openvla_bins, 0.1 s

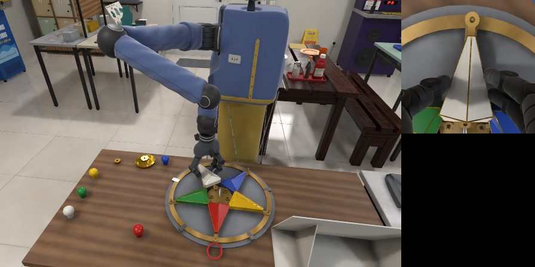R 24 166 1117, 0 81 58, 88 -28 39, 46, tips 0 -35 177, 15 29 179, -15 39 179. Base. Camera 830, 1 -82 -57

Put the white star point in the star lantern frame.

128 129 129 128 128 128 53 128 128 128 128 128 128 128 128 128 128 128 128
